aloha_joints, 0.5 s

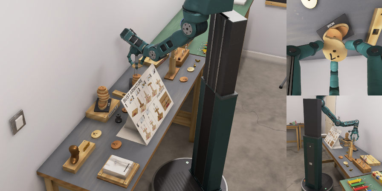R joints 67 38 63 -40 -108 -86, 208 -473 160, 1 0 -100, 99 15 1, 50, tips 0 -34 152, 29 17 152, -28 16 152. Torso joints 826. Base. Camera 945 1473 1409, -30 -75 -58, -93 37 0
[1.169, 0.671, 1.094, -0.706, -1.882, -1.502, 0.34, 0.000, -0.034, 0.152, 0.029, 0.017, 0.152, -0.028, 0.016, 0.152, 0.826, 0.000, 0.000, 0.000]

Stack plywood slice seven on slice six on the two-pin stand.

[1.171, 0.670, 0.990, -0.683, -1.798, -1.431, 0.24, 0.000, -0.024, 0.149, 0.014, 0.010, 0.147, -0.013, 0.012, 0.148, 0.826, 0.000, 0.000, 0.000]
